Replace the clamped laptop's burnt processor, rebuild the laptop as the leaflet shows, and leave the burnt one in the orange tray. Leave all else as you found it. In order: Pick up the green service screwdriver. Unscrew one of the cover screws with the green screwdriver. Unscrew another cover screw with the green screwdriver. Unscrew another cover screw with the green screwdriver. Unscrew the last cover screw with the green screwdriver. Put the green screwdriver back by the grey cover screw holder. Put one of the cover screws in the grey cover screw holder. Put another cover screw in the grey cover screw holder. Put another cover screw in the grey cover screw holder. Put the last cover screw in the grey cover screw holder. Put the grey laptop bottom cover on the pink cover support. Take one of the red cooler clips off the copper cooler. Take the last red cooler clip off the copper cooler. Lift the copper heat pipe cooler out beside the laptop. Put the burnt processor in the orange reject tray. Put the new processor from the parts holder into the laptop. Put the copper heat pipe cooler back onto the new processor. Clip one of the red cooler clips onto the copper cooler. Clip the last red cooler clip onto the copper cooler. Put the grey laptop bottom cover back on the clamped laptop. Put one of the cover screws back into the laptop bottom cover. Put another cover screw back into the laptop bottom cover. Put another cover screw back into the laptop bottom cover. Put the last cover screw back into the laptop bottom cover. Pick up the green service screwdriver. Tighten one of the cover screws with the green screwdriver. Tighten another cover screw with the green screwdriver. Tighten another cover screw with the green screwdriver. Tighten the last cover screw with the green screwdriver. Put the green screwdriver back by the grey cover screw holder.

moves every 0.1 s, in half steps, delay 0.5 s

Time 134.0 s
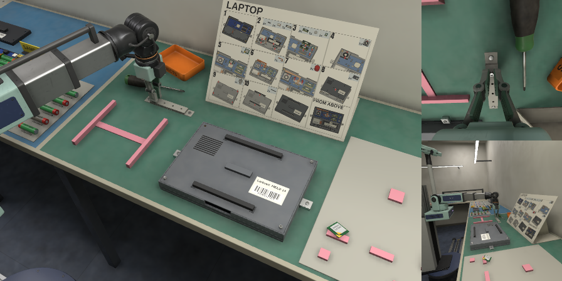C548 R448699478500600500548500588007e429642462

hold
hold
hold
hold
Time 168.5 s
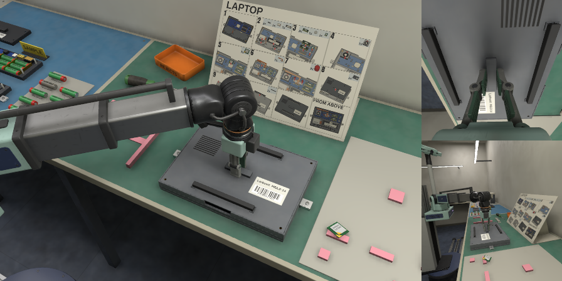C548 R507693402500600500548500588017e483637398

R433468537
R395476558
R368486573
R354494580
R346496583
R346498583
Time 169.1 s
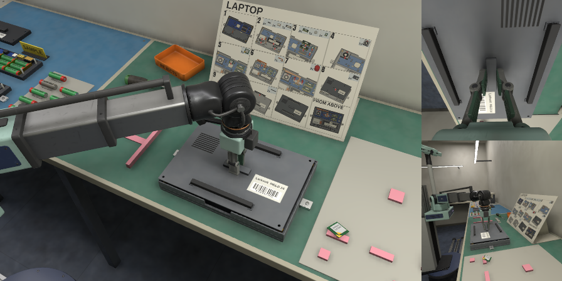C548 R505691403500600500548500588017e482636398

R346498583
R346498583
R346498583
R346498583
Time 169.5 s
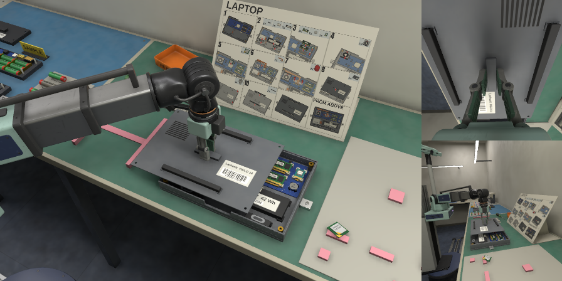C548 R485689414500600500548500588017e464634407

R346498583
R349500582
R355506576
R386522561
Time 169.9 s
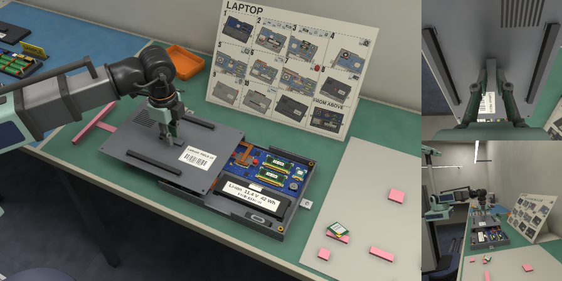C548 R462689427500600500548500588017e441634417

R422540541
R458548522
R483544510
R494530504
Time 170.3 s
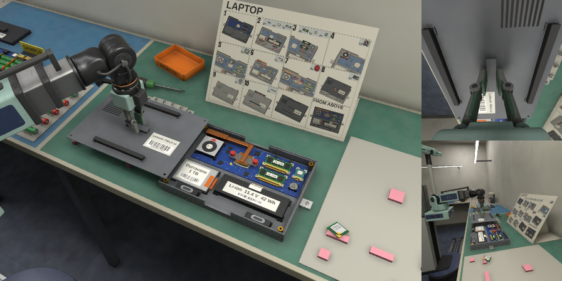C548 R441689439500600500548500588017e419634426

R497516501500500500514
hold
R500502500
hold
